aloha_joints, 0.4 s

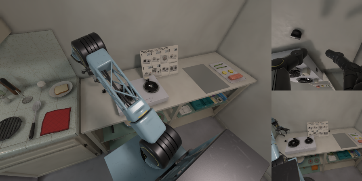R joints -11 55 -7 70 -15 71 46, 828 9 105, -22 -36 -91, 84 -54 2, 45, tips 0 -35 176, 30 125 157, 0 33 178, -30 125 157. Torso joints 554. Camera 6 162 841, 54 -36 -76, -55 -83 0
[-0.195, 0.958, -0.114, 1.229, -0.265, 1.240, 0.810, 0.30, 0.000, -0.035, 0.176, 0.030, 0.125, 0.157, 0.000, 0.033, 0.178, -0.030, 0.125, 0.157, 0.554]

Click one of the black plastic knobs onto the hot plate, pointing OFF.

[-0.099, 0.760, -0.042, 1.600, -0.071, 0.838, 0.920, 0.30, 0.000, -0.036, 0.176, 0.030, 0.124, 0.157, 0.000, 0.034, 0.178, -0.030, 0.124, 0.157, 0.554]
